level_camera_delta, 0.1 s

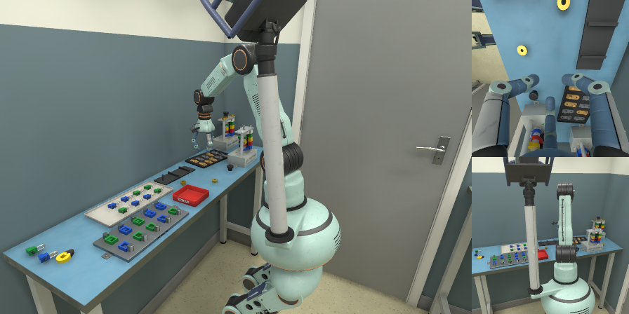R -138 447 1262, 1 100 0, -49 0 87, 43, tips 0 -29 147, 26 15 146, -26 15 146. Base. Camera 597, 1 36 93, 100 -3 0

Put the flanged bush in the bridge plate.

R461525456500502501501i500500500m500500500 B500500500
